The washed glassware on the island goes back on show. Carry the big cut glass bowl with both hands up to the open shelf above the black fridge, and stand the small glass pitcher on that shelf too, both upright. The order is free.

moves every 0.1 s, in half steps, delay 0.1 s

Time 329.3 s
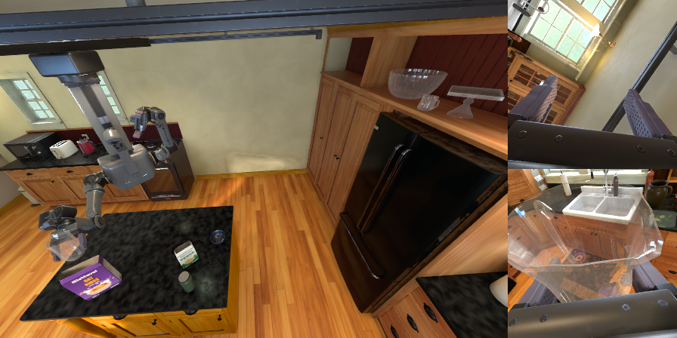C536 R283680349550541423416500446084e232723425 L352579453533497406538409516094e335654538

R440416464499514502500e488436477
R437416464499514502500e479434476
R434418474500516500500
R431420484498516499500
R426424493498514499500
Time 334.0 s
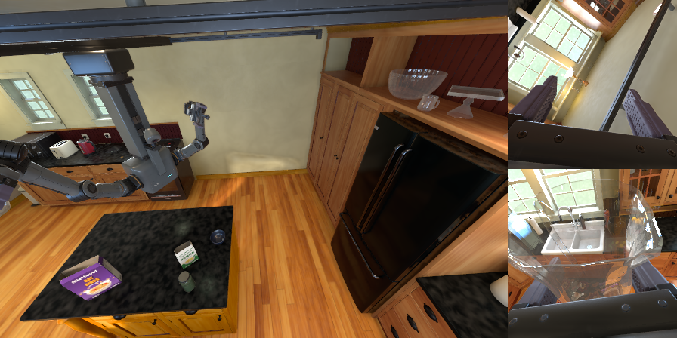C536 R316589331524541412404500474084e284645413 L440579482559497420531409527094e396654557

B552527538
B553528539
B556529541
B557530542
B559531543
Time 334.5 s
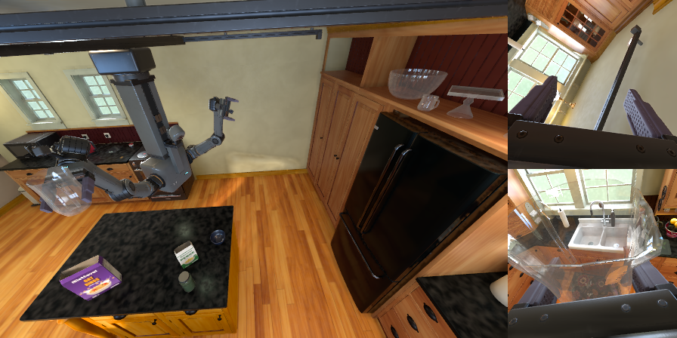C536 R376589337536541416408500460084e338645414 L478579504570497429527409531094e426654574

B560532544
B561532545
B562533546
B563533547
B564534547
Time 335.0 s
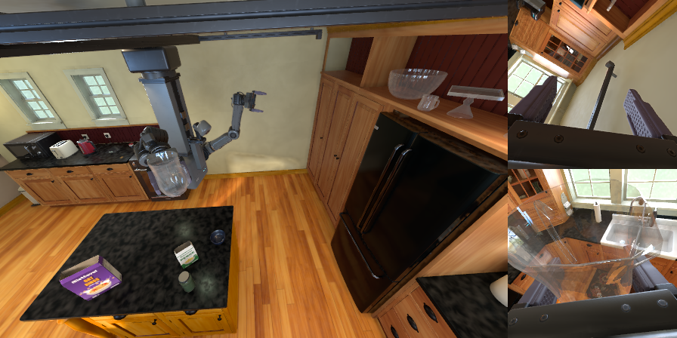C536 R448589357551541424417500445084e397645426 L520579539581497442521409535094e457654598

B564534547
B565535548
B565535548
B566535549
B566535549
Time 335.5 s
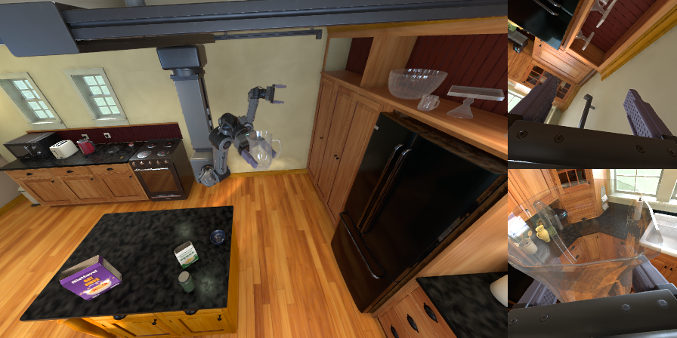C536 R520589391564541435428500430084e457645449 L556579583591497458514409538094e484654630

B566535549
B566535548
B565535548
B565535548
B565534548
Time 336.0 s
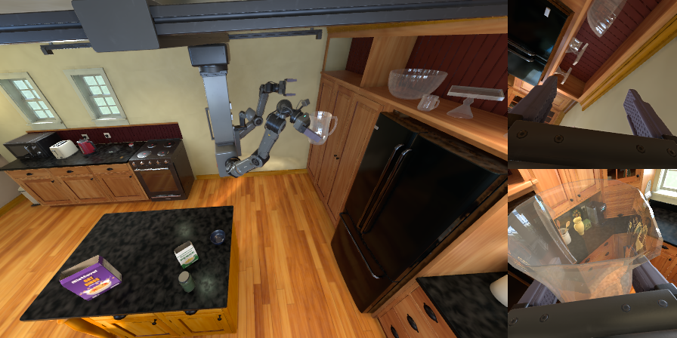C536 R585589439575541448443500418084e512645484 L585579634597497476507409540094e504654666

B564533547
B563533546
B562533546
B561533545
B560532544
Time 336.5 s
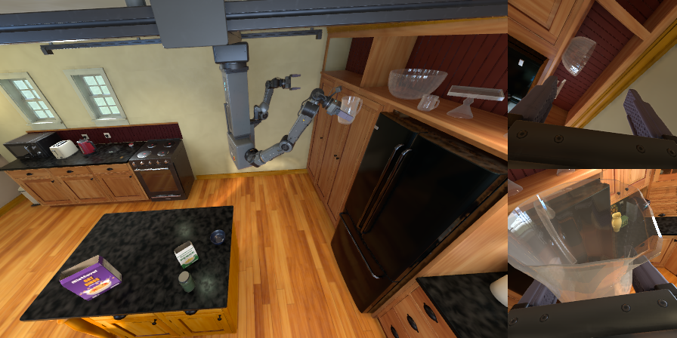C536 R642589500584541464460500408084e558645526 L603579692600497496499409541094e517654704

B559531543
B557530542
B556529541
B554528540
B552527539
